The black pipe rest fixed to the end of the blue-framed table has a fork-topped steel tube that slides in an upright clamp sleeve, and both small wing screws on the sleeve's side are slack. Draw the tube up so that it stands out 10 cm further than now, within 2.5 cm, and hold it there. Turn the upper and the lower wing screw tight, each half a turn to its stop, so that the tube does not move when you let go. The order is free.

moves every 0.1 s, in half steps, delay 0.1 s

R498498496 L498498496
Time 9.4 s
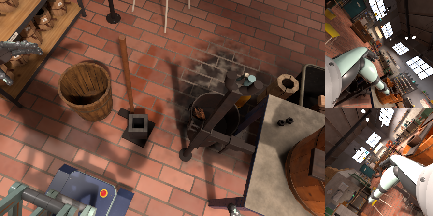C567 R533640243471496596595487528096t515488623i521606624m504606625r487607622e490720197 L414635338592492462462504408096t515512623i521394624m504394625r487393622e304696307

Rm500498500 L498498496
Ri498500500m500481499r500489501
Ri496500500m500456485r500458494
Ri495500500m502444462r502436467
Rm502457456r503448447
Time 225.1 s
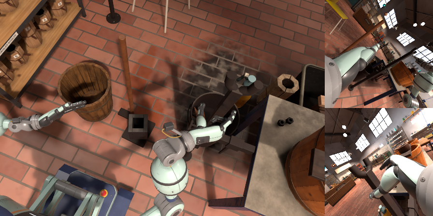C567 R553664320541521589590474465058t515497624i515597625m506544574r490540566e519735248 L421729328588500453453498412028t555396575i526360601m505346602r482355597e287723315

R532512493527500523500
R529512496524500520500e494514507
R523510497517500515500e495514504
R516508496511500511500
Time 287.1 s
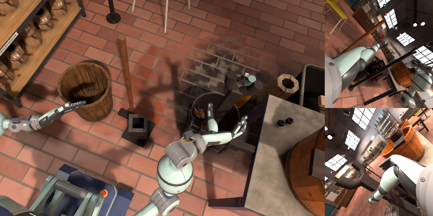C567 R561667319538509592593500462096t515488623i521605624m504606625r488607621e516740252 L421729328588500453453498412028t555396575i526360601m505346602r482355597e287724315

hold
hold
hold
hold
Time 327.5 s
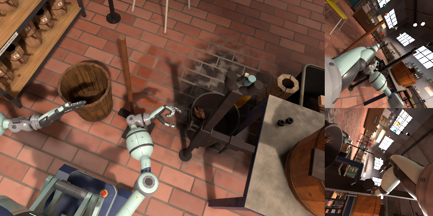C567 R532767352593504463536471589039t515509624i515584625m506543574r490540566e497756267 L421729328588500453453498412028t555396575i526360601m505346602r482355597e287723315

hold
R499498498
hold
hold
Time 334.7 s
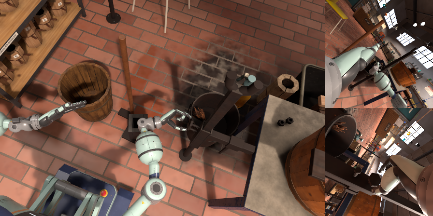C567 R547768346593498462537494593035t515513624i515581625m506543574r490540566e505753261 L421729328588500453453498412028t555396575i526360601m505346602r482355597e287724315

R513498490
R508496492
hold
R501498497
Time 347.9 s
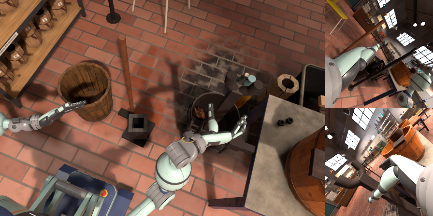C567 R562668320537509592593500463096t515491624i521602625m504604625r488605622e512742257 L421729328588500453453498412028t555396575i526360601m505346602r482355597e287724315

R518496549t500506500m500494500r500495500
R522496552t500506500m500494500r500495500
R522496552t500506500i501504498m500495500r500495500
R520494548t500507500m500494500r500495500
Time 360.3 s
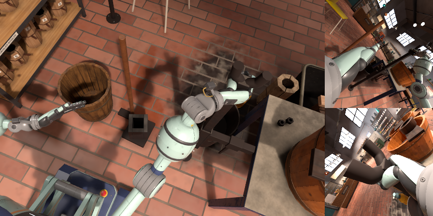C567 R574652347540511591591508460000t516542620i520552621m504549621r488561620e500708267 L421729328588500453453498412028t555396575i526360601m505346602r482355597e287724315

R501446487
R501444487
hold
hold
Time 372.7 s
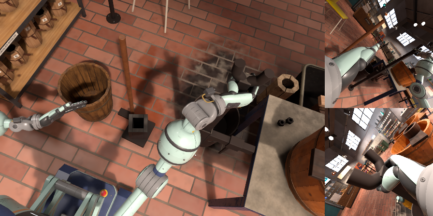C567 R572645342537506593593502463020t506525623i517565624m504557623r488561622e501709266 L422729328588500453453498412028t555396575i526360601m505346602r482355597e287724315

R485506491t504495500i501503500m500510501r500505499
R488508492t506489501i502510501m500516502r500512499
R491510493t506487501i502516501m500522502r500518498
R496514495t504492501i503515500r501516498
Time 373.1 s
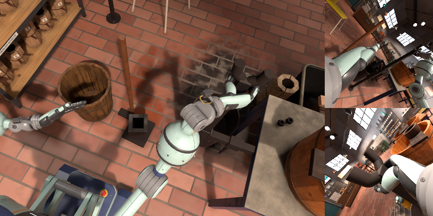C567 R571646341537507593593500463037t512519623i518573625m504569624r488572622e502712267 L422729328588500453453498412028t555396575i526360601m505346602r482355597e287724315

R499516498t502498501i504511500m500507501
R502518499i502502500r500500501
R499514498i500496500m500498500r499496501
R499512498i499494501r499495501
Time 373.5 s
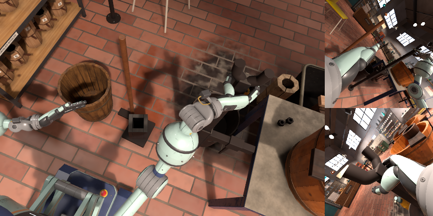C567 R571649341538508592593500462053t514514624i522584625m504580625r488584621e502714267 L421729328588500453453498412028t555396575i526360601m505346602r482355597e287724315

hold
hold
hold
hold
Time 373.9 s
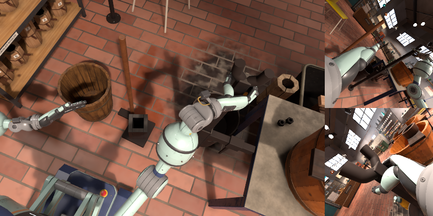C567 R571650342538509592593500462050t514514624i521579626m504580625r487580621e502715267 L421729328588500453453498412028t555396575i526360601m505346602r482355597e287724315

R498500496e503498497 L500492496
Re504498498 L500486496e509498507
R499500494e503500501 L500478496e509490507
Re500500504 L499472498e509484507
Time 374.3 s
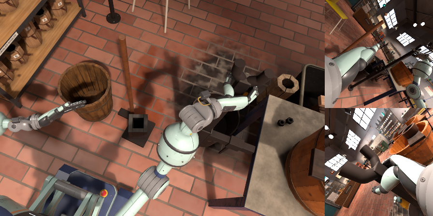C567 R571650341538509592593500462050t514514624i521579626m504580625r487580621e503715266 L422728328588500453453498412028t555396575i526360601m505346602r482355597e287723315

Re502500504 L499466498e509478507
Re503498501 L501462497e508476509
Re503498501 L500458496e509470507
Re501498502 L500458496e508468509
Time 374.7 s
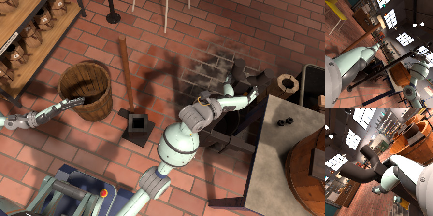C567 R571650341537509592593500462050t514514624i521579626m504580625r487580621e505716266 L422721328588500453453498412028t555396575i526360601m505346602r482355597e287716315

R498498496e500496500 L498456496e509468507
Re500494500 L500456496e510472509
Re500496500 L500464496e510476509
R498500496e498496501 L501470497e510480509
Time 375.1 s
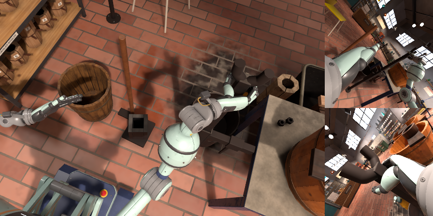C567 R571650341537509592593500462050t514514624i521579626m504580625r487580621e506715265 L422712328588500453453498412028t555396575i526360601m505346602r482355597e287708315

Re496494502 L499474498e509486507
R498494496 L498478496e512492508
hold
hold
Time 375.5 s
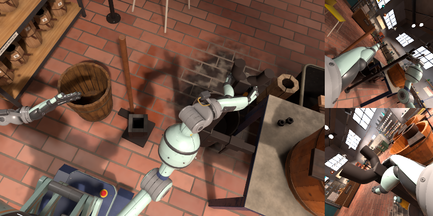C567 R571650341537509592593500463050t514514624i521579626m504580625r487580621e506715264 L421708328588500453453498412028t555396575i526360601m505346602r482355597e287703315

R499498498
hold
hold
R498498496t501502500i500496500m500497500r500497500
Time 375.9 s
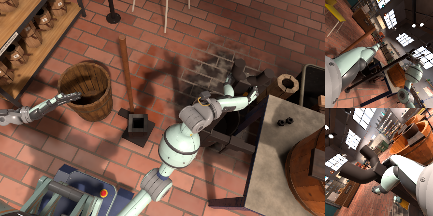C567 R571650341537509592593500463050t514514624i521579626m504580625r487580621e506715264 L421708328588500453453498412028t555396575i526360601m505346602r482355597e287703315

Rt501506500i500493500m500494500r500494500
R498500496t500509500i500490500m500491500r500491500
Rt500511500i500489500m500489500r500489500
R498498496t500511500i500493500m500489500r500498500
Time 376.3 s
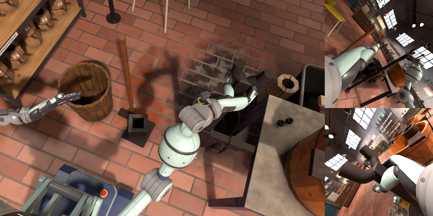C567 R571651341537509592593500463036t515521625i521571626m504572625r487574621e506715264 L421708328588500453453498412028t555396575i526360601m505346602r482355597e287703315

R497496499t500509500m500495500r500502500
R496494500t500499500i500497499m500499500r500500499
Rt501512496i500489497m500498498r500497499
R498492494t503524491i499481494m500493497
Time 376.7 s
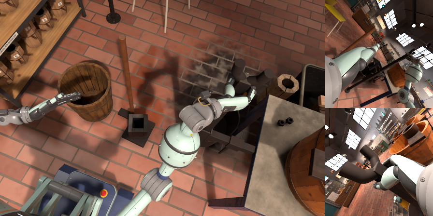C567 R571650342537509592593500463025t515527625i521567626m504566626r487574621e506715264 L421708328588500453453498412028t555396575i526360601m505346602r482355597e287703315

R496490495t504535485i499477492m500490496r501495499
R495488493t504532486i499478492r501495499
R496486491i499478492
R497482488i499478492r500495499
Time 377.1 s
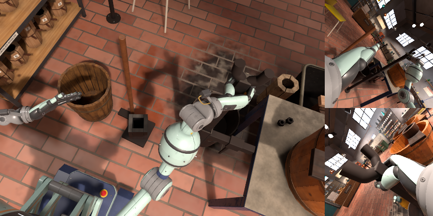C567 R571650343537509592593501463015t515533623i521564625m504561623r488571621e506714265 L422708328588500453453498412028t555396575i526360601m505346602r482355597e287703315

R496480486
R496480486m501496499
hold
Rt506526489i501479493m500497500r500496499
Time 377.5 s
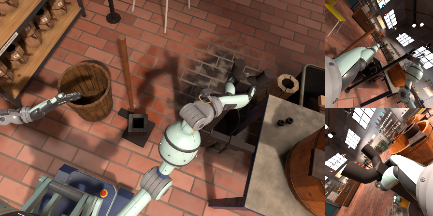C567 R571650343537509592593501463013t513533622i519563624m504560623r488569621e506713265 L422708328588500453453498412028t555396575i526360601m505346602r482355597e287702315

Rt506525490i501480493m500498499
Rt506523491i500481494m500499499r500497500
R496474484t505521492i499485495
R493466483t505520493m500500501
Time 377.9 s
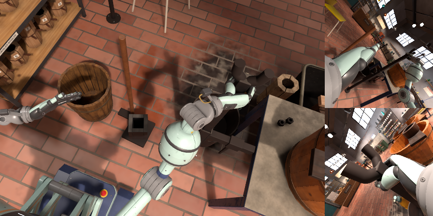C567 R571650343537510592593501463013t514533622i520563624m504560623r487568621e506713265 L422708328588500453453498412028t555396575i526360601m505346602r482355597e287702315

R493458483t506519493i500484495r500497499
R493456483
R493452483t504518493i501487496m500499499r500498500 L497494493
R491446484
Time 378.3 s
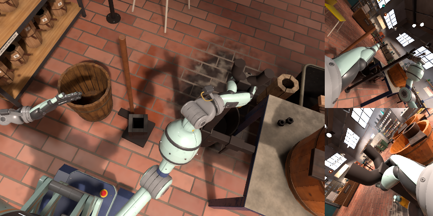C567 R572648344537510592593502462011t514534622i519561624m504560624r487566620e505711266 L422708328588500453453498412028t555396575i526360601m505346602r482355597e287702315

R489442485t504518494
R489438485t505522492i501487496m500499499r500498500
R487436484t507526490i501486496m500498499r500497500
R487432484t508527489
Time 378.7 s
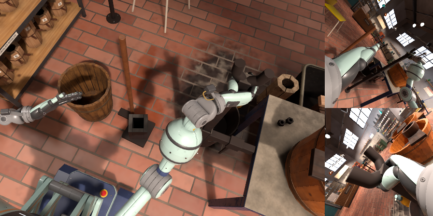C567 R572646344538508592592505462011t510532622i518559623m504558622r488564621e505709266 L422708328588500453453498412028t555396575i526360601m505346602r482355597e287702315

R487432484t509528488i502485495m500498499r500497500
R487434484t509528489r500497499
R487438484
hold
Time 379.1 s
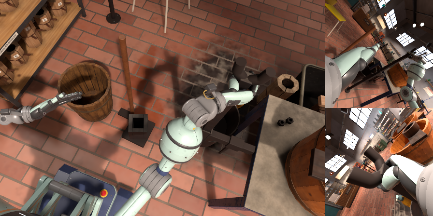C567 R572644344538507592592505462010t509533622i517558622m504557621r487561620e504708267 L422708329588500453453498412028t555396575i526360601m505346602r482355597e287702315

hold
Rt509526490i503487496
Rt509525491i503487497m500500501
R487440484
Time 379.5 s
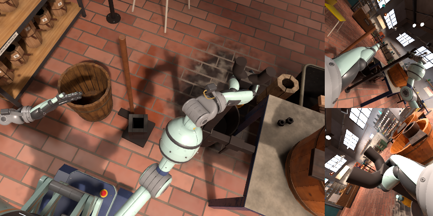C567 R572644344538507592592505462010t509533622i518558622m504556621r487560620e504707267 L422708328588500453453498412028t555396575i526360601m505346602r482355597e287702315

R487434484
R487430484t508523492i502488496m500501500r500499500
R485430485t508522493i502489497
R485432485t508520493m500502500r500500501
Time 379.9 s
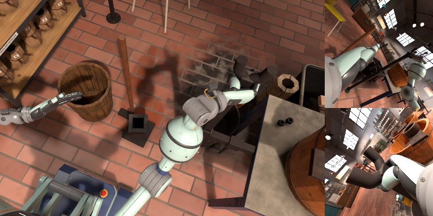C567 R573642344538507592592506462011t509532622i518559623m504557622r487560620e504706267 L422708328588500453453498412028t555396575i526360601m505346602r482355597e287702315

R485432485t508520494i502490498
Rt508521493r500499500
Rt509524492i502487496m500499500r500497499
Rt509525491
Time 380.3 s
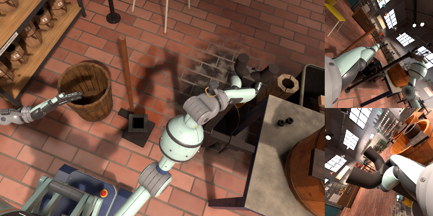C567 R573640344538507592592505462012t509532622i518560624m504559622r487560621e504704267 L422708328588500453453498412028t555396575i526360601m505346602r482355597e287702315

Rt509526491
R485444485i502487496
R485440485
R485436485
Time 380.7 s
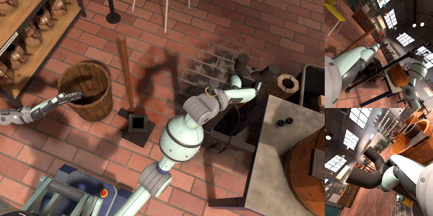C567 R573640344538507592592505462011t509532622i518559623m504557622r487560621e504704267 L422709328588500453453498412028t555396575i526360601m505346602r482355597e287702315

R485434485
R485432485t509525492
R485432485
R485434485
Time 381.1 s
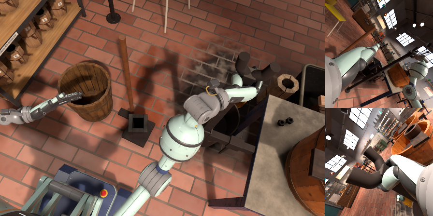C567 R573638344538507592592506462011t509532622i518559623m504557622r487560620e503702267 L422709328588500453453498412028t555396575i526360601m505346602r482355597e287702315

Rt508524492i502489497
hold
Rt508523492m500501500
hold
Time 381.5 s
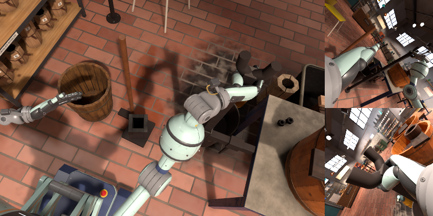C567 R573637344538507592592505462011t509532622i518559623m504557622r487559620e503700267 L422708328588500453453498412028t555396575i526360601m505346602r482355597e287702315

R485446485t506518495i501492498
R484454483t502506499i501497499m500499500r500499500
R483464481t500499500i500501500r500501500
R483476481m500501500
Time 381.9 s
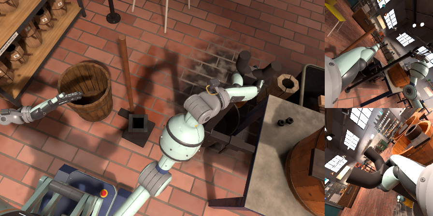C567 R572637343538506592592504462014t508530622i518560623m504558622r487560621e503701267 L422709329588500453453498412028t555396575i526360601m505346602r482355597e287702315

R483488481t502501500i501499500r500501500
R485498485t502502500i501498500m500502500r500501500
R486504488t501501499i501499499m500503500r500502499
R489506489t502496500i501504500m500510501r500505499
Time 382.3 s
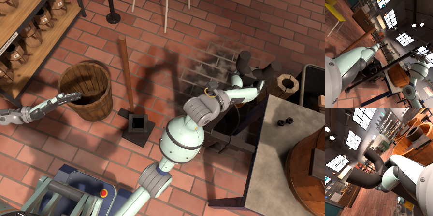C567 R572637342537506593593501463021t509526623i517565624m504560623r487564622e504702267 L422708328588500453453498412028t555396575i526360601m505346602r482355597e287702315

R490510491t505490501i503511501m500516502r501512499
R492512492t507484502i503517502m500520502r501511499
R496516495t504486501i503521501m500517501r501516499
R499516498t502488501i503518500m500512501r501517499
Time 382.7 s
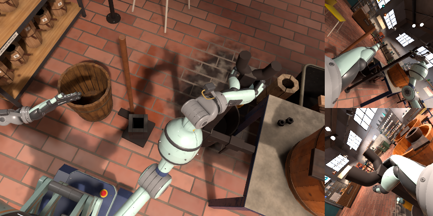C567 R570638341537507593593500463049t514515624i520579625m504578625r488577621e504704266 L421708328588500453453498412028t555396575i526360601m505346602r482355597e287703315

R502514499t500490500i501511500m500510500r500513500e502502499
R498510496t500489500i500507500m500509500r500509501
R496506491t500491500i499505500m500509500r499506501
R493504483i499503500
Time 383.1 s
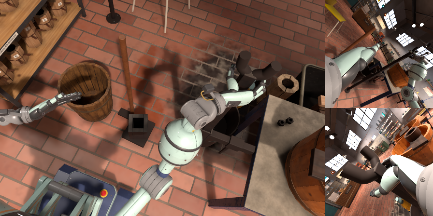C567 R570641341537508592593500462076t515502624i522595625m504592625r488594621e505706266 L422708328588500453453498412028t555396575i526360601m505346602r482355597e287703315

R490502476t500497500i500501500
R484500463
R479498450
R473498436
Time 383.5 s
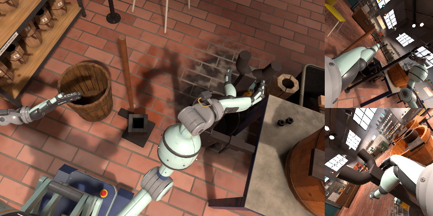C567 R568642336537509592593500462084t515497624i521597625m504596625r487597622e506710265 L422708328588500453453498412028t555396575i526360601m505346602r482355597e287703315

R471498427
R473500431499500498500e514530481
R476500443e511524485
R485498465e504512494
